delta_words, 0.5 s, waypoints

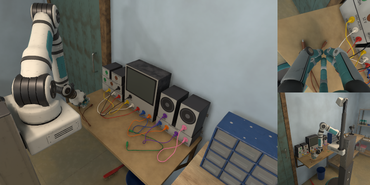R -328 781 1021, 29 78 55, 84 6 -53, 14, tips 0 -15 146, 14 -5 146, 9 12 146, -9 12 146, -14 -5 146. Base. Camera 853, 4 55 83, 100 -7 0

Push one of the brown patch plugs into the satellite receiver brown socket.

R left 5 down 15 near 13 tipaway 10 cw 8 tipleft 4 open 1t500499500i501499501m501500501r499500501l499500501 B500500500
